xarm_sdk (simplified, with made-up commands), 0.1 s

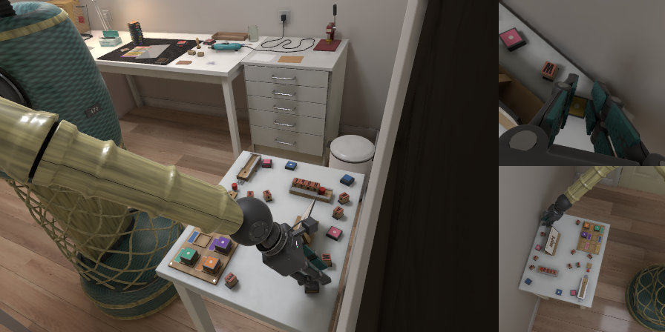R 947 -228 818, 52 20 -83, 37 -93 0, 23. Base. Camera 991 -582 1427, -33 70 -64, 93 35 -10
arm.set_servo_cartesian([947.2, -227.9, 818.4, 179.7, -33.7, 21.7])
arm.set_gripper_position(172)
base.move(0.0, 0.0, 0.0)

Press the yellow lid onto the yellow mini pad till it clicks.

arm.set_servo_cartesian([947.3, -227.7, 818.0, 179.7, -33.7, 21.7])
arm.set_gripper_position(98)
base.move(0.1, 0.0, 0.0)
